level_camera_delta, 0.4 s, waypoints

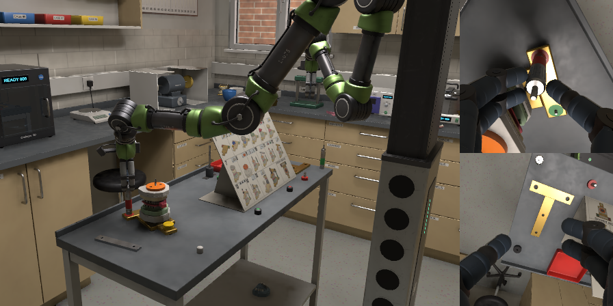R 345 257 1757, 0 100 0, -15 0 -99, 48, tips 0 -33 145, 12 32 147, -12 32 146. L -307 475 1196, 2 100 -7, -27 7 96, 18, tips 0 18 146, 12 -17 146, -12 -17 146. Base. Camera 590, 1 29 96, 100 -2 0

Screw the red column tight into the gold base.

R500500500500500500501t500500500i500500500m500500500 L500500500500560500496t500497499i500501500m500501501 B500500500
